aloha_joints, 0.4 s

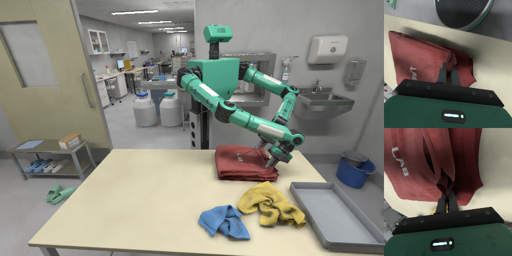R joints 71 -1 -96 43 -105 101 -99, 649 -61 63, -27 -42 -87, 48 73 -49, 7. L joints 64 33 -93 95 94 -61 23, 491 43 65, -27 -41 -87, 48 72 -50, 8. Torso joints 738. Base. Camera 1119 -814 679, -79 45 -42, 51 86 -4
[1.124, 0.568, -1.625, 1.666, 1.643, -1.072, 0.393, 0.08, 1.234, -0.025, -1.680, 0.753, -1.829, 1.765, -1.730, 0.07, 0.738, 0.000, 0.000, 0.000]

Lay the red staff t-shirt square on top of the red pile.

[1.121, 0.568, -1.623, 1.664, 1.644, -1.068, 0.385, 0.05, 1.231, -0.034, -1.682, 0.736, -1.830, 1.762, -1.737, 0.05, 0.738, 0.000, 0.000, 0.001]
